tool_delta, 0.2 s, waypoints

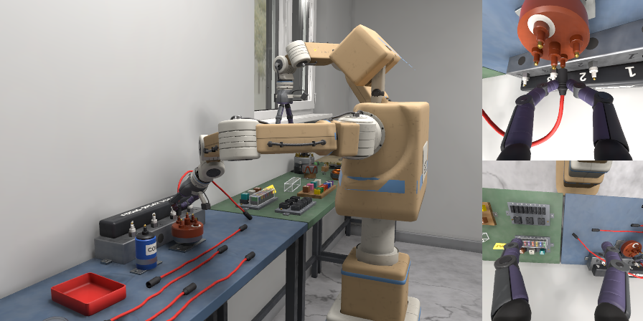R 160 124 1581, 0 100 0, -44 0 -90, 126, tips 0 -74 146, 0 74 147. L -195 340 1303, -48 67 57, -74 4 -67, 10, tips 0 14 146, 0 -13 146. Base. Camera 465, 0 15 99, 100 0 0

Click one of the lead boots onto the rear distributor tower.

R500499500500500500500 L513501511500499500490t500478490i500532482 B500499499
